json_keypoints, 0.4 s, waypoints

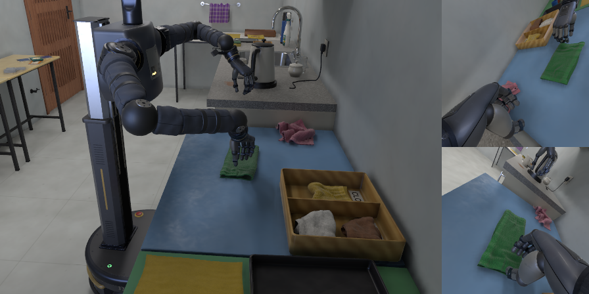R 473 -193 73, 0 3 -100, 16 99 3, 32, tips 15 24 124, 21 70 126, 4 70 125, -12 71 122, -27 72 110. L 444 225 204, 0 0 -100, -86 51 0, 29, tips 15 -25 124, 21 -69 126, 4 -69 125, -13 -70 121, -27 -72 110. Base. Camera 558 -1333 670, -11 89 -43, 99 14 2
{"right": {"points": [472.3, -197.4, 193.1, 468.6, -218.9, 72.4, 476.9, -168.1, 74.0], "thumb": [14.9, 23.6, 124.3], "index": [20.9, 69.9, 125.5], "middle": [3.9, 70.3, 125.2], "ring": [-12.5, 70.7, 121.8], "little": [-27.1, 72.4, 109.5]}, "left": {"points": [443.6, 225.5, 323.9, 422.7, 238.0, 203.9, 464.9, 213.0, 204.0], "thumb": [14.5, -24.8, 124.2], "index": [20.9, -68.9, 125.6], "middle": [3.7, -68.9, 125.3], "ring": [-12.6, -69.5, 121.4], "little": [-27.1, -71.7, 109.5]}, "base": [0.0, 0.0, 0.000]}

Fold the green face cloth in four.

{"right": {"points": [482.7, -196.1, 191.1, 482.8, -217.6, 70.4, 482.6, -166.6, 72.0], "thumb": [15.0, 23.6, 124.3], "index": [20.9, 70.0, 125.5], "middle": [3.9, 70.0, 125.2], "ring": [-12.5, 70.8, 121.8], "little": [-27.1, 72.6, 109.5]}, "left": {"points": [449.1, 269.8, 341.9, 426.6, 282.9, 222.3, 468.8, 257.9, 221.6], "thumb": [14.6, -24.6, 124.2], "index": [20.9, -69.0, 125.6], "middle": [3.8, -69.0, 125.3], "ring": [-12.6, -69.6, 121.3], "little": [-27.1, -71.9, 109.5]}, "base": [-0.2, 0.0, 0.001]}
